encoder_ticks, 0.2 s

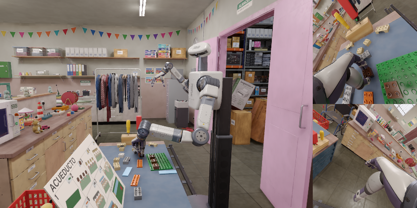R joints -44 73 89 122 92 -98 15, 339 -477 451, 0 0 -100, 100 0 0, 96, tips 15 -12 123, 21 106 124, 4 106 125, -13 107 122, -28 104 102. L joints 15 25 -11 92 59 -81 -57, 507 213 40, 0 0 -100, -36 93 0, 26, tips 15 -26 124, 24 -66 125, 7 -67 125, -10 -40 59, -21 -40 53. Torso joints 800. Base. Camera 491 1399 522, -7 -99 -13, -100 7 0
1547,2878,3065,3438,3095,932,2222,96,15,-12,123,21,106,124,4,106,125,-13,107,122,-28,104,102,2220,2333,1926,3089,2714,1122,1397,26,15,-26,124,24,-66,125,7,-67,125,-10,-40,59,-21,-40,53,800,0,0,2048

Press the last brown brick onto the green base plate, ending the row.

1547,2878,3065,3438,3095,932,2222,96,15,-12,123,21,106,124,4,106,125,-13,107,122,-28,104,102,2221,2347,1926,3127,2739,1084,1403,11,18,-54,114,22,-52,120,6,-54,119,-10,-41,57,-21,-41,52,800,0,0,2048
